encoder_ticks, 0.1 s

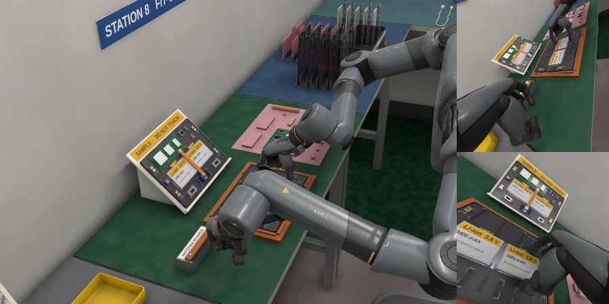R joints 62 27 -79 110 28 -98 108, 505 63 29, 1 3 -100, 97 -26 1, 37, tips 17 10 124, 27 82 125, 6 45 64, -14 43 57. L joints -2 67 11 106 91 -74 -36, 501 428 76, 0 -1 -100, -70 71 0, 9, tips 17 -28 107, 26 -64 109, 6 -44 74, -13 -40 66. Torso joints 587. Base. Camera 184 1219 869, 31 -79 -53, -94 -34 -5
2751,2356,1151,3301,2367,935,3278,37,17,10,124,27,82,125,6,45,64,-14,43,57,2024,2809,2176,3255,3087,1208,1642,9,17,-28,107,26,-64,109,6,-44,74,-13,-40,66,587,0,0,2048

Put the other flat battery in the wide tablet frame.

2752,2357,1153,3305,2369,932,3277,40,17,8,124,27,83,125,6,45,64,-13,43,57,2024,2809,2177,3256,3087,1208,1642,10,17,-28,107,26,-64,109,6,-44,75,-13,-40,66,587,0,0,2048
